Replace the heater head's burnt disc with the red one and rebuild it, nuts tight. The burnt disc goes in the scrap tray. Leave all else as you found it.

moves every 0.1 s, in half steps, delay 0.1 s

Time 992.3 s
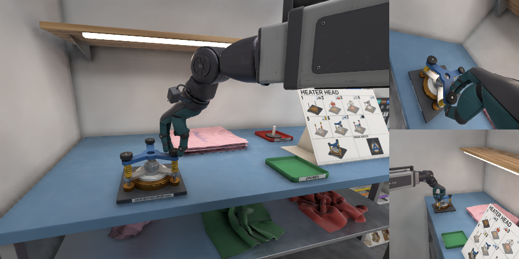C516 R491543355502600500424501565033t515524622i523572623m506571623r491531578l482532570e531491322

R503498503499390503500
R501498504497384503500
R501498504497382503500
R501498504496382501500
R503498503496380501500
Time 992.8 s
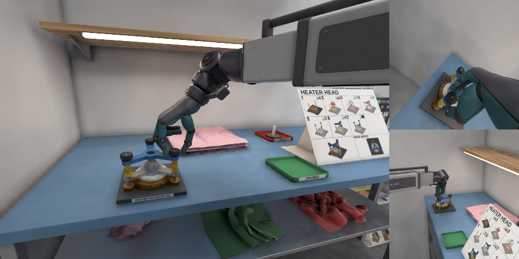C516 R491543355500600501406501466033t515524622i523572623m506571623r491531578l481533570e533491346

R504498505498380501500
R502500506497380499500
R501502504497380499500
R501502502497408499500
R501500502497456497500
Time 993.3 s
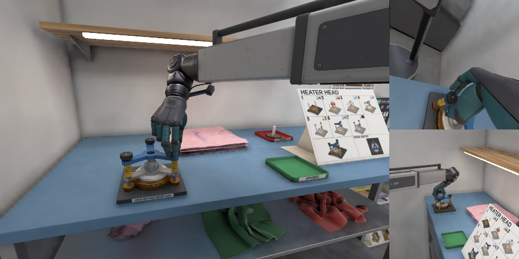C516 R491544355499600501487501401033t515524622i523572623m506571623r491531578l481533570e512491365

hold
hold
R501500502500500500500t500501500i500497500m500498500
Rt500504500i500494500m500495500
Rt500504500i500494500m500495500
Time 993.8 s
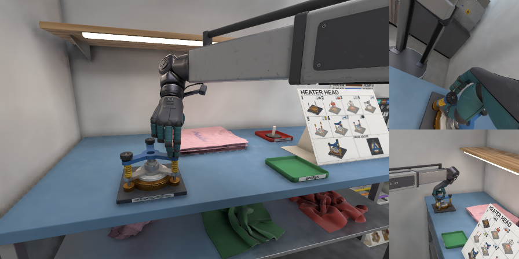C516 R491544355500600500498500400031t515524622i523570623m506570623r491531578l481533570e506492366

R503498503t500504500i500495500m500495500
Rt500504500
Rt500503499i500497499m500497499
Rt501510497i499493498m500494497r500499497l501499497
Rt502516494i499490497m499491496r500499496l502499496
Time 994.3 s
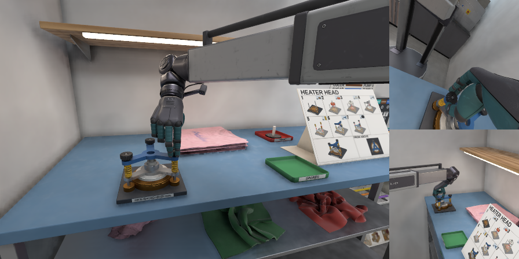C516 R491544355500600500498500400023t515528622i524565623m507566623r491531578l481533570e506491366

R501500502500506500500t502516494m499491496r500499496
R501500502500542500500t501510497i499494499m500494498r500499496l502500496
R503498501500582500500r500499496l501499496
R503498501500600500500t501510497i499493499m500493498r500499496l501499496
R501500502501602502500t502512496i499492498m499492497r500499496l501499496
